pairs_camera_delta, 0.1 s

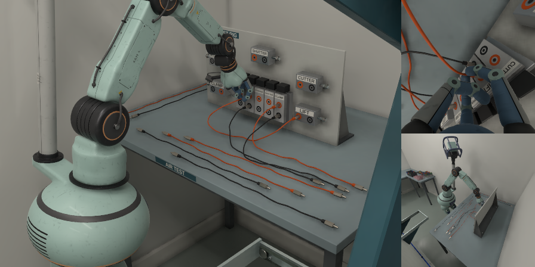R 152 -129 1829, 35 67 65, 63 -69 36, 13, tips 0 28 100, 7 -2 141, -8 -1 142. Base. Camera 778, -4 -90 -43

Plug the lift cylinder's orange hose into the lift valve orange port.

position x=-4 y=+1 z=-3 grip=-13 thumb thumb_x=+0 thumb_y=-1 thumb_z=-1 index index_x=-10 index_y=+1 index_z=-5 middle middle_x=+11 middle_y=+0 middle_z=-5 | base forward=+0 left=+0 turn_left=+0.0
